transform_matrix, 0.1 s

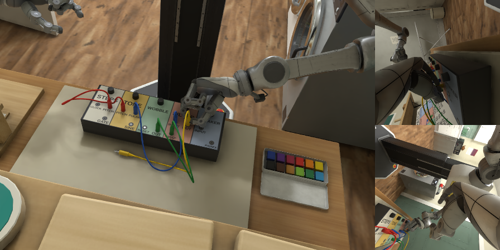R 381 -230 972, 24 90 -35, -97 26 0, 39, tips 13 13 128, 16 89 130, 6 47 80, -11 44 72. L 481 94 828, 79 -38 -49, 44 90 1, 0, tips 18 -40 122, 19 -59 124, 7 -49 68, -11 -47 60. Base. Camera 1006 137 1466, -62 -5 -78, -20 98 10
right matrix: -0.095 -0.967 0.237 0.381 -0.341 0.256 0.905 -0.230 -0.935 0.005 -0.354 0.972; gripper: 0.039; thumb: 0.013 0.013 0.128; index: 0.016 0.089 0.130; middle: 0.006 0.047 0.080; ring: -0.011 0.044 0.072
left matrix: -0.434 0.438 0.787 0.481 0.217 0.899 -0.380 0.094 -0.874 0.005 -0.485 0.828; gripper: 0.000; thumb: 0.018 -0.040 0.122; index: 0.019 -0.059 0.124; middle: 0.007 -0.049 0.068; ring: -0.011 -0.047 0.060
base: 0.000 0.000 0.000

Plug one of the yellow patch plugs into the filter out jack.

right matrix: -0.095 -0.967 0.237 0.382 -0.342 0.256 0.904 -0.230 -0.935 0.005 -0.355 0.972
left matrix: -0.440 0.435 0.785 0.481 0.217 0.900 -0.377 0.095 -0.871 0.005 -0.491 0.819; thumb: 0.021 -0.067 0.109; index: 0.025 -0.034 0.107
